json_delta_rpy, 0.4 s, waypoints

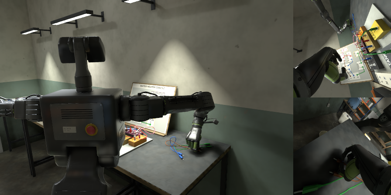R 345 -499 4, 1 0 -100, -88 48 -1, 1, tips 18 34 106, 21 56 108, 7 45 63, -10 42 57, -21 40 52. L 455 133 237, 82 -36 -44, 34 93 -13, 12, tips 18 -28 107, 17 -66 108, 6 -43 74, -10 -40 66, -22 -39 59. Base. Camera -732 -316 564, 97 8 -21, 8 -100 -4

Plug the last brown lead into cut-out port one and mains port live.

{"right": {"position": {"x": 12.9, "y": 19.1, "z": 56.2}, "rotation": {"roll": 3.1, "pitch": -0.8, "yaw": -2.4}, "grip": 0.00, "thumb": {"thumb_x": 1.5, "thumb_y": 14.2, "thumb_z": -7.1}, "index": {"index_x": 0.0, "index_y": -13.0, "index_z": -7.0}, "middle": {"middle_x": 0.0, "middle_y": 0.2, "middle_z": 0.0}, "ring": {"ring_x": -0.4, "ring_y": 0.3, "ring_z": -0.3}, "little": {"little_x": -0.1, "little_y": 1.3, "little_z": -1.2}}, "left": {"position": {"x": -0.5, "y": 0.0, "z": 0.4}, "grip": 0.13, "thumb": {"thumb_x": -0.2, "thumb_y": 0.8, "thumb_z": -0.3}, "index": {"index_x": -0.4, "index_y": -0.7, "index_z": 0.3}, "middle": {"middle_x": 0.0, "middle_y": -0.1, "middle_z": 0.2}, "ring": {"ring_x": 0.0, "ring_y": 0.0, "ring_z": 0.3}, "little": {"little_x": 0.5, "little_y": -0.2, "little_z": -0.2}}, "base": {"forward": 0.1, "left": -0.1, "turn_left": 0.0}}
